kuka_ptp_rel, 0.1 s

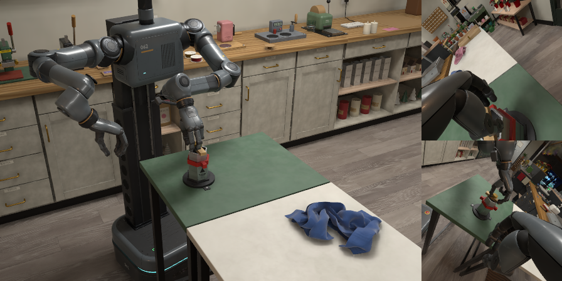R joints 40 92 -37 85 130 -80 -74, 518 -450 226, 0 0 -100, 25 97 0, 14, tips 17 31 123, 25 62 125, 6 62 124, -14 62 121. L joints 63 12 -66 91 27 -87 73, 553 -160 163, 0 1 -100, -98 17 0, 34, tips 17 -22 123, 26 -71 124, 6 -73 125, -13 -40 66. Torso joints 750. Base. Camera 1708 -998 923, -69 56 -46, 63 77 -1

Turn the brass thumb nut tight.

R: PTP_REL {A1 0.14, A2 -0.01, A3 0.06, A4 -0.17, A5 0.06, A6 -0.20, A7 -0.01}
L: PTP_REL {A1 -0.05, A2 2.61, A3 -0.11, A4 2.08, A5 1.00, A6 0.30, A7 -0.07}
SET_torso({t1 -1.9})
